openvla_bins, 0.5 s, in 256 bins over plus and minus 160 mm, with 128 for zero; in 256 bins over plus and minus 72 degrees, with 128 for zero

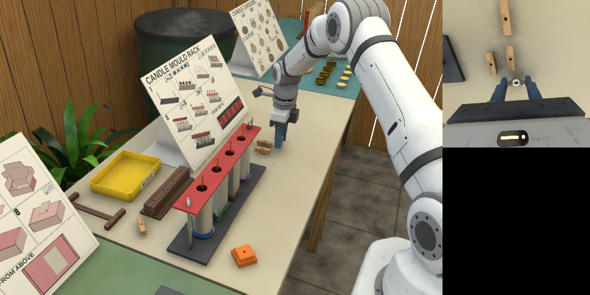R 184 -22 1226, -1 84 54, 41 -49 77, 39. Base. Camera 686, 1 -84 -55

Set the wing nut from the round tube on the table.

127 138 135 128 129 128 67 128 128 128
